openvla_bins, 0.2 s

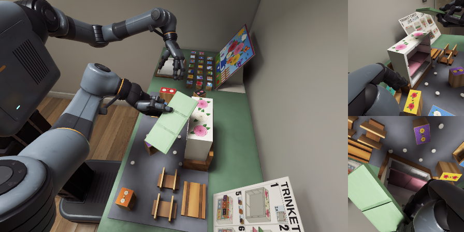R -18 -17 531, 97 19 -15, 9 32 94, 4, tips 17 35 123, 24 56 125, 6 55 125, -14 42 57. L -24 -207 791, -30 81 50, -72 -54 43, 96, tips 17 11 122, 28 -100 125, 6 -106 125, -13 -40 67. Base. Camera 719, 2 -64 -77

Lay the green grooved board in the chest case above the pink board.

121 125 162 100 105 107 0 128 128 128 128 128 128 128 128 128 128 128 128 128 128 128 128 128 128 255 128 128 128 128 128 128 128 128 128 128 128 128 128 128 128
